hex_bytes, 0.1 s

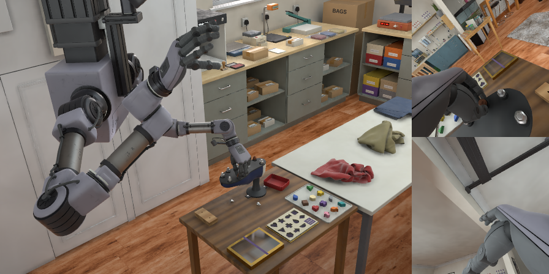R 1 261 944, 98 -11 15, -3 -90 -44, 96, tips 15 -12 123, 26 105 124, 5 106 125, -16 106 122, -40 102 103. L 81 1041 1622, -1 100 1, -56 -1 83, 10, tips 14 -33 124, 21 -58 126, 5 -57 125, -12 -41 57, -27 -39 53. Base. Camera 1232, -3 46 89, 100 7 0

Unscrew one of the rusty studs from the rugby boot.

8008008008008008000008008008008008008008008008008008008008008008007F88007FF80981856DFFF800800800800800800800800800800800800800800800800800800
